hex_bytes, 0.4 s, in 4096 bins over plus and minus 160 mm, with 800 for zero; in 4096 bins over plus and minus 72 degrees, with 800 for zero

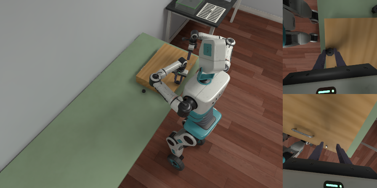R 453 1444 1465, 0 100 0, 32 0 95, 56. L 328 1506 1205, -1 100 0, -90 -1 43, 34. Base. Camera 1621, 0 81 58, 100 0 0

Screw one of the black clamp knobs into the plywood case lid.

800800800800800800906800800800800800806976800800800
